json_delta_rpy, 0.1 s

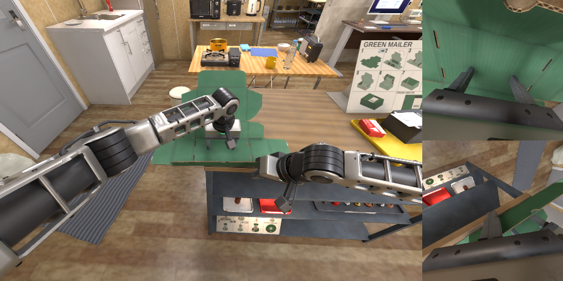R 389 -137 875, 41 36 -84, 2 91 40, 0. L 526 -39 856, 15 0 -99, 2 100 0, 80. Base. Head 0 46. Camera 119 -1 1302, 70 0 -72, -1 -100 0

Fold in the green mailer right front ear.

{"right": {"position": {"x": -0.3, "y": -12.3, "z": -1.7}, "rotation": {"roll": 3.7, "pitch": 3.0, "yaw": 1.8}}}
